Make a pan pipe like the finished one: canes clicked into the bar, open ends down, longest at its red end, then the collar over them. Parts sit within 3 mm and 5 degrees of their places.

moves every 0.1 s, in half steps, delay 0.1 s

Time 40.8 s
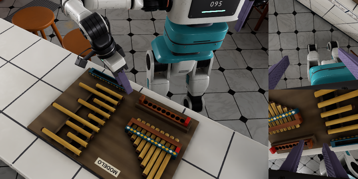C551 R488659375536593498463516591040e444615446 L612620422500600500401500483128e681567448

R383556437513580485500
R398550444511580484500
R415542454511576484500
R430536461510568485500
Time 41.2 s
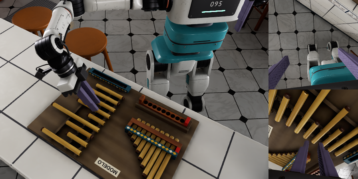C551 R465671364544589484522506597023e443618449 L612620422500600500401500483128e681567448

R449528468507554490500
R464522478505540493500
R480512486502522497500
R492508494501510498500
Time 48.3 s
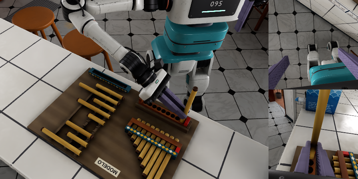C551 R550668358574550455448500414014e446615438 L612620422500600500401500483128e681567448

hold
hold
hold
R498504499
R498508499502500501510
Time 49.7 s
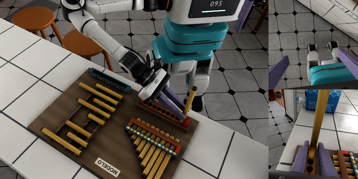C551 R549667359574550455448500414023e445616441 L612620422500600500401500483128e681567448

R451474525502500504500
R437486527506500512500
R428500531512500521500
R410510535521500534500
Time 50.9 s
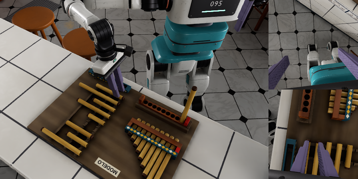C551 R483672386511599494448500415023e441620455 L612620422500600500401500483128e681567448

R415516532531500553500
R438512523525500544500
R455510515519500532500
R474506509511498520500
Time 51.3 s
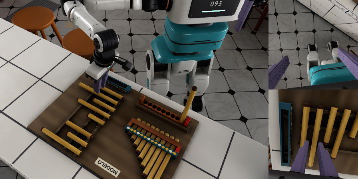C551 R467675393477596514448500415023e443617446 L612620422500600500401500483128e681567448

R488504504506498509500
R496502502502500504500
hold
hold
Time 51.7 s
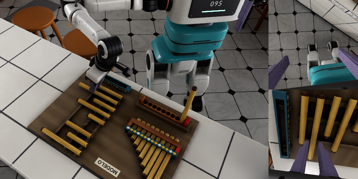C551 R464676394471594518448500415023e444617445 L612620422500600500401500483128e681567448

R500510500
R500522500
R500530500
R501532498
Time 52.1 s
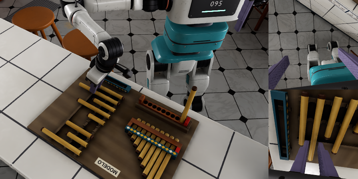C551 R464679394471594518448500415023e444617445 L612620422500600500401500483128e681567448

R501526498
R500516500
R500508500
hold
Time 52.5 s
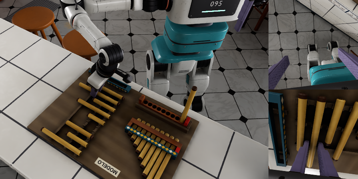C551 R464684394471594518448500415023e444617445 L612620422500600500401500483128e681567448

hold
R500500500500500500477
hold
hold
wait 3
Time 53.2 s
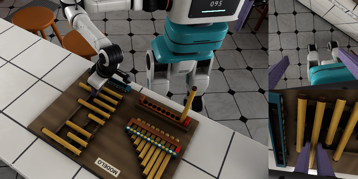C551 R464684394471594518448500415015e444617445 L612620422500600500401500483128e681567448

hold
hold
R500488500
R502474501
R507452497496500495500
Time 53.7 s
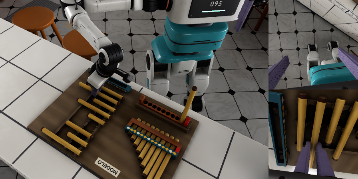C551 R464682394471594518448500415014e444617445 L612620422500600500401500483128e681567448

R516434494492500487500
R537420484484500470500
R563414475476500454500
R590420465466500443500
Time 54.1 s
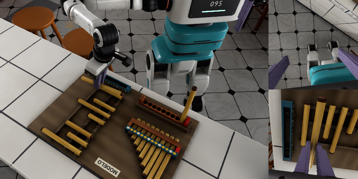C551 R472665390491599506448500415014e442617450 L612620422500600500401500483128e681567448

R614430454462500435500
R636444448462500432500
R649460442460500431500
R656476439460500431500e497520532
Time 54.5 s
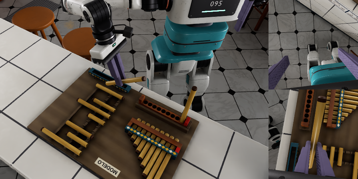C551 R500652379538590477448500414014e441619456 L612620422500600500401500483128e681567448

R653488440460500431500e498522530
R642496445462500432500e499518523
R628502452464500436500
R604514462470500448500
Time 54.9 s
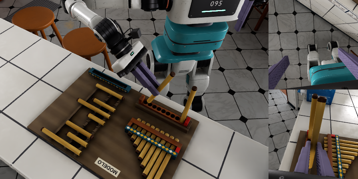C551 R531651367573552457449500414014e441622459 L612620422500600500401500483128e681567448

R580522468479502464500
R559526475488502482500
R540526484496502495500
R523520491
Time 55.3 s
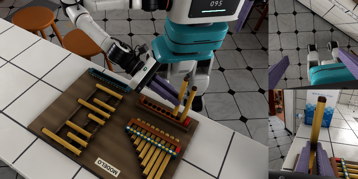C551 R544655361580534451448500414014e442619451 L612620422500600500401500483128e681567448

R509514497
R503506499
hold
hold
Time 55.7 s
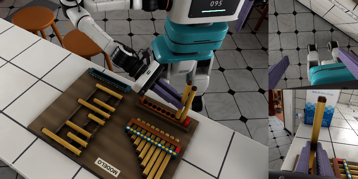C551 R546656360580534451448500415014e443619449 L612620422500600500401500483128e681567448

hold
R500506500
R500512500
R500514500
R500516500
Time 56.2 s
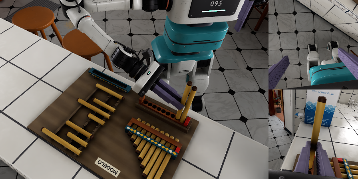C551 R546658361580534451448500415014e443619448 L612620422500600500401500483128e681567448

R500522500
R499530502
R499536502
R498536499
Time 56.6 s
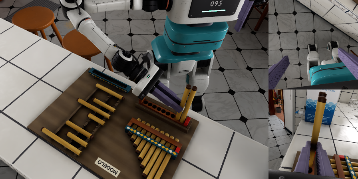C551 R546663361580534451448500415014e443619447 L612620422500600500401500483128e681567448

R498532499
R500526500
R500528500
hold
